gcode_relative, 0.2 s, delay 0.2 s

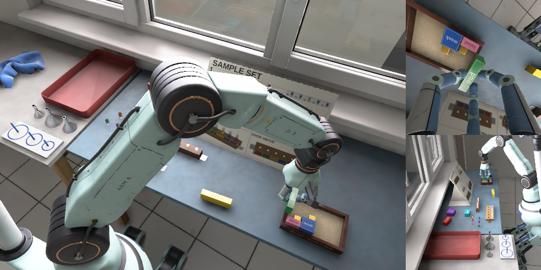R 317 -414 93, -5 -3 -100, 6 100 -3, 23, tips 0 -23 147, 14 9 146, -16 10 146. Base. Camera -130 -317 830, 57 24 -78, 41 -91 2

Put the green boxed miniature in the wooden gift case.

G91 G1 X0.2 Y-1.6 Z-1.4 A0.0 B0.1 C0.2 S19.1
